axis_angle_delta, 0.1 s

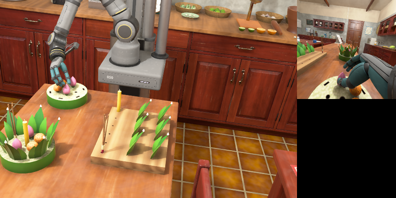R 387 -174 93, 38 59 -72, 93 -26 28, 31, tips 13 18 104, 18 62 105, 4 61 105. Camera 1451 230 678, -87 -6 -49, -12 99 9

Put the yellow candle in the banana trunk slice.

position: 0.8 3.8 2.4; rotation: 0.74 0.31 0.59 7.2; gripper: 2.6; thumb: 0.0 0.2 0.0; index: 0.0 -0.3 0.0; middle: 0.0 -0.2 0.0
